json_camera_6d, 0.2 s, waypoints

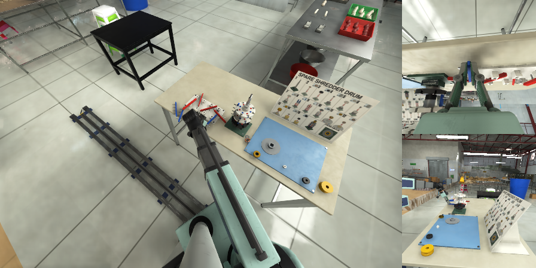R 28 -59 899, 34 11 93, -75 -57 34, 7. Base. Camera 783, 0 -49 -87
{"arm": {"position": [0.028, -0.059, 0.899], "rotation": [-0.567, 0.816, 0.109, -0.751, -0.567, 0.338], "gripper": 0.007}, "base": [0.000, 0.000, 0.000]}

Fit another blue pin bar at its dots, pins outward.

{"arm": {"position": [0.035, -0.068, 0.864], "rotation": [-0.612, 0.787, 0.076, -0.722, -0.595, 0.352], "gripper": 0.000}, "base": [0.000, 0.000, 0.000]}
